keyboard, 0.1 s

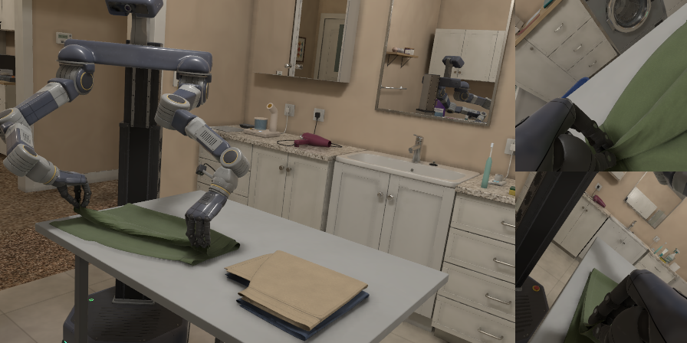R -505 468 1392, 21 94 27, 58 -34 74, 0, tips 10 40 123, 21 47 124, 2 52 127, -13 47 121, -28 49 109. L -119 482 1204, 0 100 0, 62 0 78, 1, tips 17 -36 125, 22 -52 126, 8 -51 125, -13 -47 121, -28 -49 109. Base. Camera 1326, 2 22 97, 100 -9 0

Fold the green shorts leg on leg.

R> a4 f6 s4 L> a1 f2 s3 x1
